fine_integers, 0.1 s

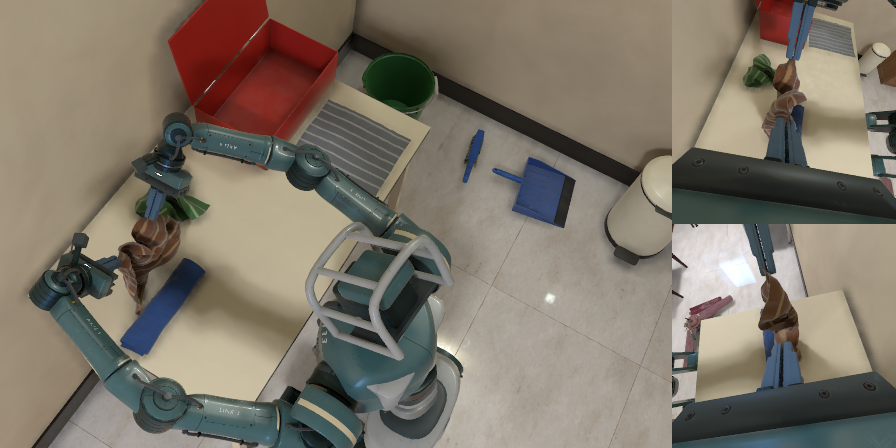R 598 11 267, -1 63 -77, 100 2 0, 2. L 593 153 270, 1 -71 -71, -100 0 -1, 2. Base. Camera -71 557 1758, 18 -44 -88, -87 -50 7
59767,1084,26662,-18019,-18433,-6460,210,59293,15274,26968,17560,-17701,7428,189,0,0,0

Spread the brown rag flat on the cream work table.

59400,703,26957,-17970,-18410,-6564,448,58905,16145,27276,17624,-17767,7355,1,4,-16,-6
